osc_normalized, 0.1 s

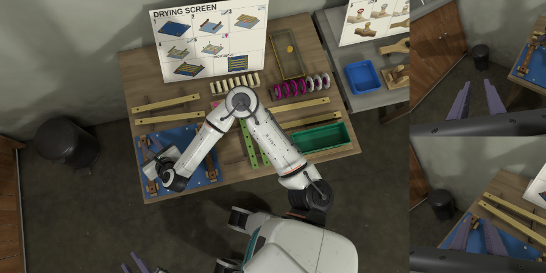R 575 -282 892, 62 -42 -66, -57 -82 0, 30. L 475 95 974, 69 -25 -68, -34 -94 0, 31. Base. Camera 302 -119 1921, 8 -23 -97, -95 -31 -1

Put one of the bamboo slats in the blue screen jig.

[0.009, -0.080, -0.001, 0.003, 0.007, 0.116, 0.53, 0.000, 0.000, 0.000, 0.000, 0.000, 0.000, 0.52, 0.000, 0.000, 0.000]
